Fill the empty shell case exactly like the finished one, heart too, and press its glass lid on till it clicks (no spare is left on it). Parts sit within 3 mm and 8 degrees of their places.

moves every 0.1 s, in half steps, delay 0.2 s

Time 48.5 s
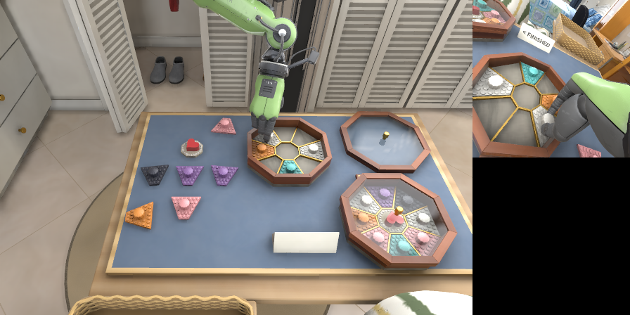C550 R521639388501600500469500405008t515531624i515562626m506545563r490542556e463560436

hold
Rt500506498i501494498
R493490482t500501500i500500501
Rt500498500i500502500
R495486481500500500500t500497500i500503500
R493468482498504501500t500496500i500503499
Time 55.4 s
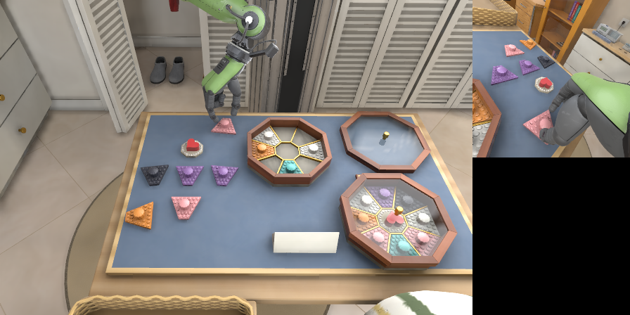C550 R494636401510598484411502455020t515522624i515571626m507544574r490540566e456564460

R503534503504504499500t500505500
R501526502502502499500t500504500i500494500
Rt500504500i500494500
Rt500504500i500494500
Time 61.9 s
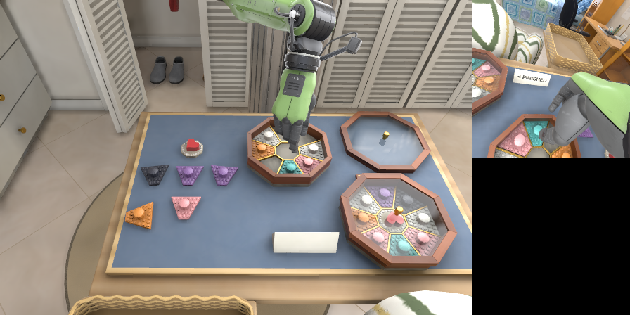C550 R529616361514599500445508417020t515522624i516572626m507543570r490541562e496576445

R421488466515574509500
R423494467512576508500
R424500469509576508500
R422502470508576509500i499500500
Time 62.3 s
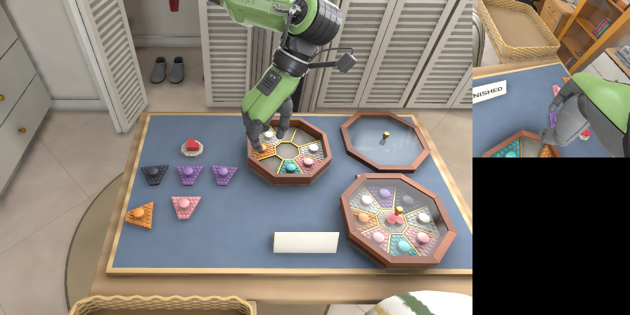C550 R513612354510599503410511457020t515522624i516571626m506543574r490540566e498572430

R421502471506576511500
R421502469503574510500
R421502469503570510500
R419502470502566509500
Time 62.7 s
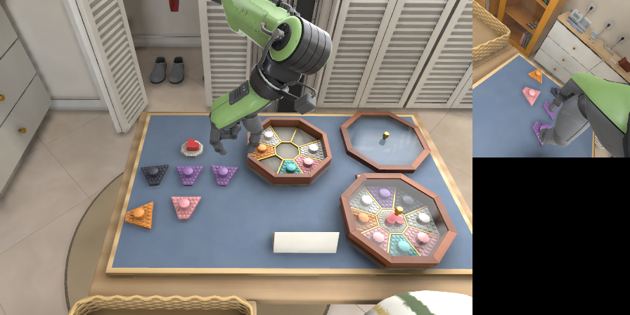C550 R497612348506600503401505510020t515522624i515572626m506543574r490540566e501566416

R422504470498558507500
R428504474497550505500
R440504479495536504500
R455504485496524501500
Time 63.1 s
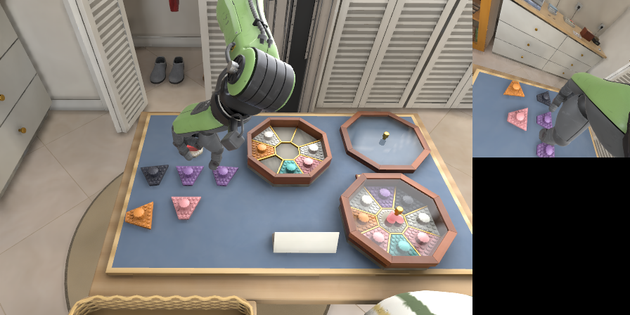C550 R481612342502600501414501551020t515522624i515572626m506543574r490540566e504555402

R475504492497512500500
R491502495498504501500
R499504498
hold
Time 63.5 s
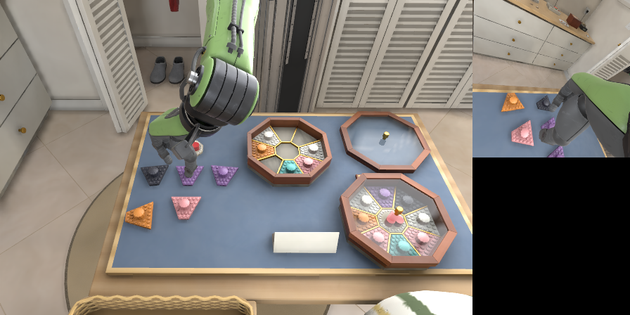C550 R475612340502600499420503560020t515522624i515572626m506543574r490540566e504550397

hold
hold
R500502497
hold
R499502496
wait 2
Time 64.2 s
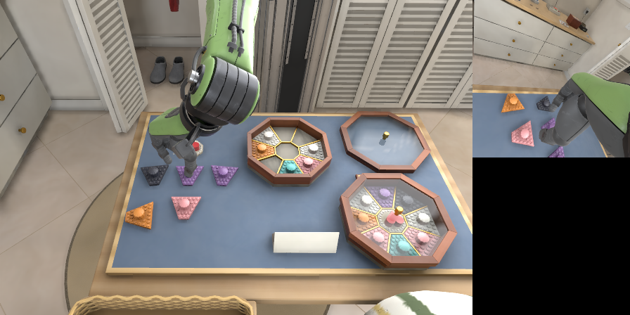C550 R475612340502600498420502560020t515522624i515572626m506543574r490540566e504550398

hold
R500506497
R500518497e499514498
R500534497e499530498
R500550497e499542498
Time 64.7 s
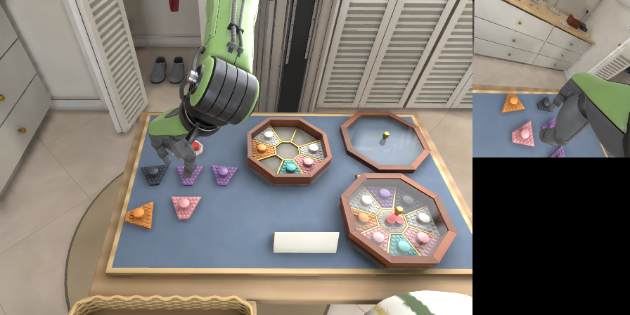C550 R475613340502600498420503560020t515522624i515572626m506543574r490540566e504551398

R499560496e502542499
R499562496e502544499
R499554496e499544498
R500548497e499544498
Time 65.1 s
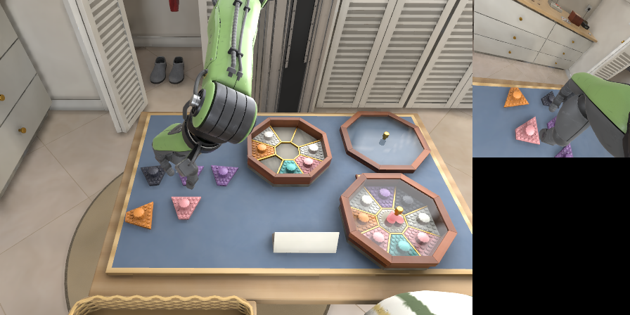C550 R475624340502600498420503560020t515522624i515572626m506543574r490540566e504561398

R500548497e499544498
R499548496e499544498
R499542496e497542500
R499526496e496532498
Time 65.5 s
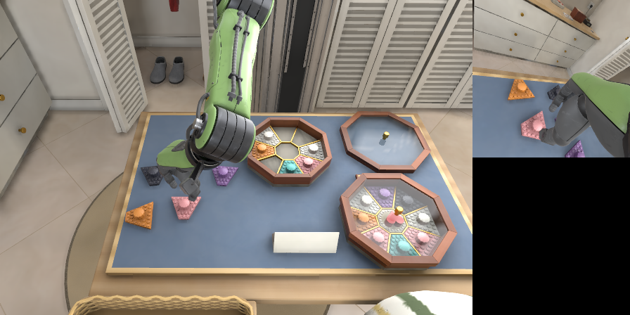C550 R475633340502600498420503560020t515522624i515572626m506543574r490540566e504571398

hold
hold
hold
hold
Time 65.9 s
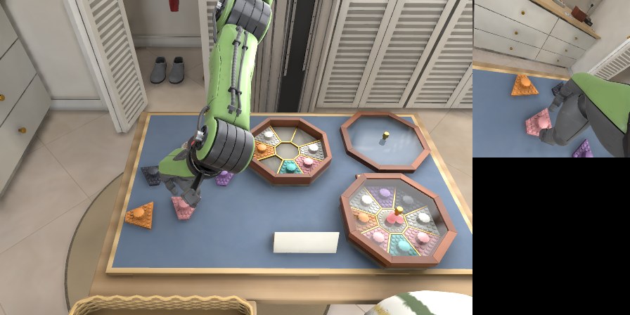C550 R475636340502600498420502560020t515522624i515572626m506543574r490540566e504575398

hold
R500520497499498498500t500505500i500493500
R499532498
R499532498499498498500t500505500i500493500
R499524496499498498500t500505500i501493500
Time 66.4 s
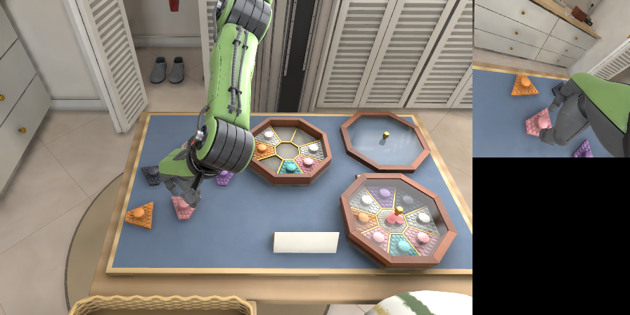C550 R475638340502600498420503559017t515524624i515569626m506543574r490540566e505575398

Rt500504500i501493500
Rt500504500i501493500
Rt500502499i500496498
Rt500506498i501492497m500500499r500500499
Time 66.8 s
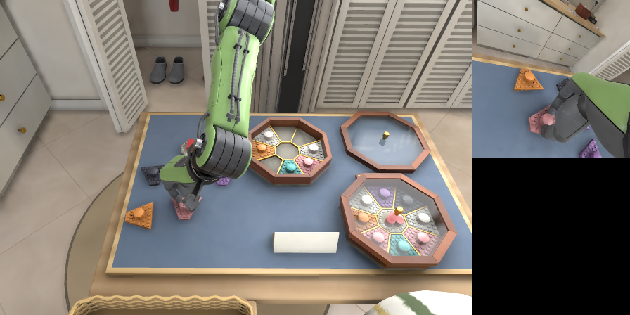C550 R475642340503600497419504559009t515528625i516562626m506543574r490540566e505575397

Rt501511497i502489496m500500497r500500497
Rt501513497i502489497
Rm500500497r500500497
Ri501488496m500500497r500500497
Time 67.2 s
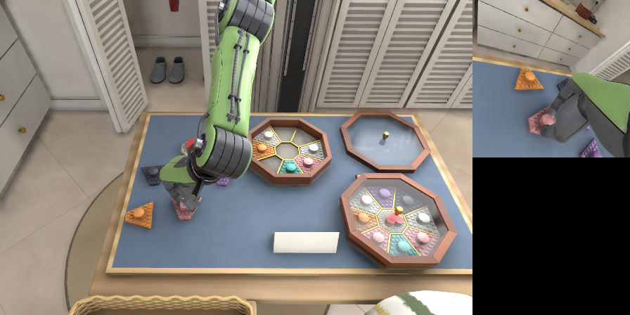C550 R475642340503600497419504558008t515529624i516560626m506544572r490540564e505575397

Rm500500497
R499504496m500500497r500500497
hold
R499504496m500500497r500501497
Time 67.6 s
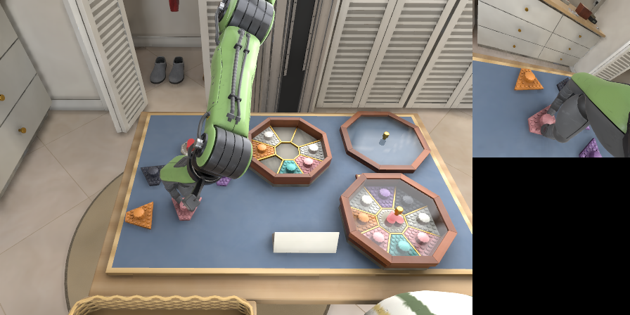C550 R475642340503600497419504558008t515529624i515560626m506544569r490540560e505575397

hold
Rm500500497r500501498
R499494496501496502500
R500476497503484503500m500501497r500501499
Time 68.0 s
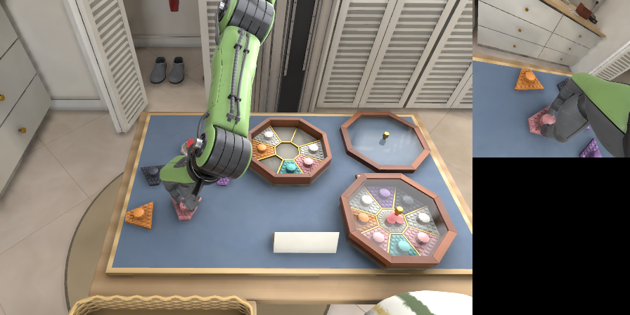C550 R475642340504600497419505558008t515529624i515560626m506544566r490541557e505575397

R504460499501472507500
R514452504496460511500
R522452511493452513500r500501499
R528458516488448514500
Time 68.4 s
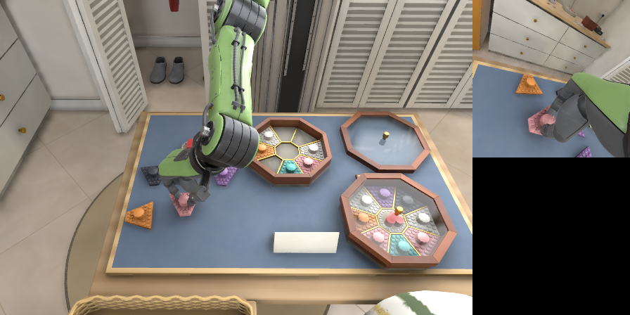C550 R476634340499600497410500543008t515529624i515560626m506545563r490542556e500581405

R533466519481442515500
R538474518477438513500
R539482520476434512500
R542488520475430510500
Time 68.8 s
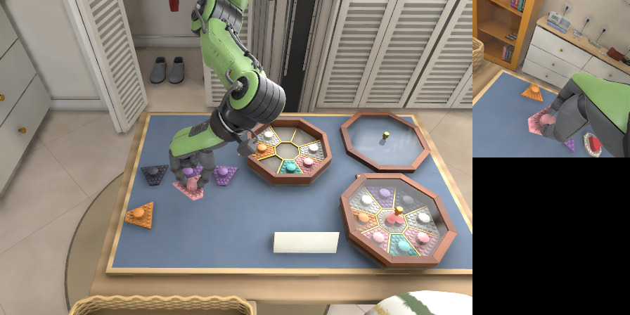C550 R481626344492598483400492504008t515529624i515560626m506545563r490543556e487586421

R543494522476428509500
R543500522482428507500
R542504523488428504500
R542506523494426505500
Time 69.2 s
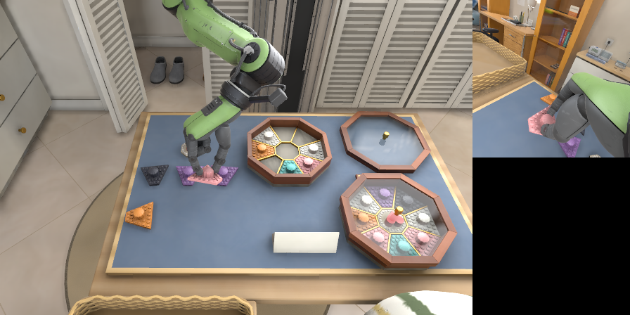C550 R489623348499594465411483457008t515529624i515560626m506545563r490543556e470579437

R542506523499428506500
R540506522505428506500
R543508522512430508500
R546508522520432512500
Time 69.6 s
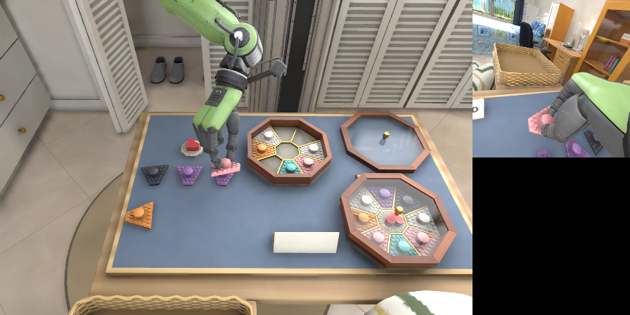C550 R497622353512594467445479419008t515529624i515560626m506545563r490543556e456556437

R550506521524436517500
R559506519525440521500
R567510523522448524500
R571510528520456522500
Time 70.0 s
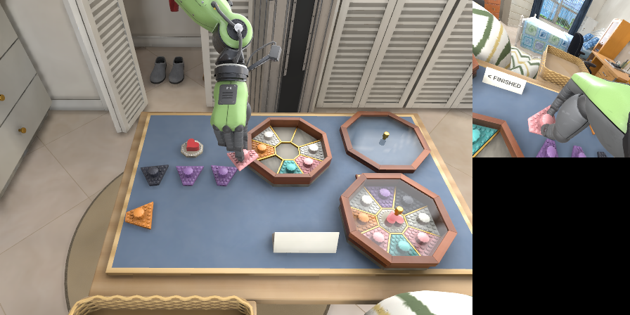C550 R507622358512598487489489401008t515529624i515560626m506545563r490543556e458528417

R568510530515468516500
R554510523510482510500
R537512514
R517510505501498502500
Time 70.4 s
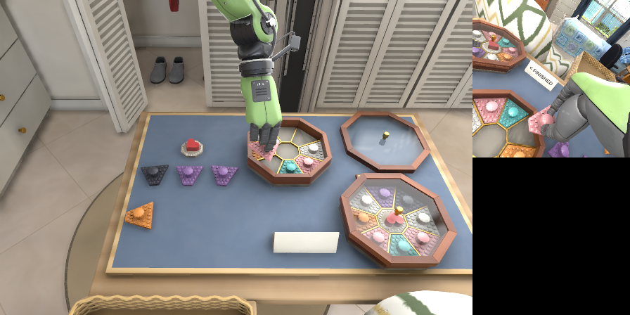C550 R520622365501600501514501401008t515529624i515560626m506545563r490543556e476513398

hold
hold
hold
hold
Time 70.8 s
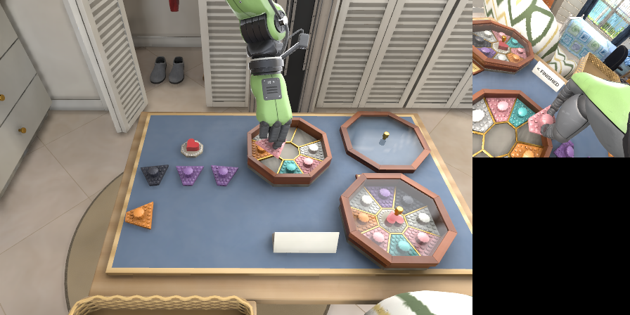C550 R521622366500600502515501401008t515529624i515560626m506545563r490543556e479512395

hold
R503512500
R504512502
hold
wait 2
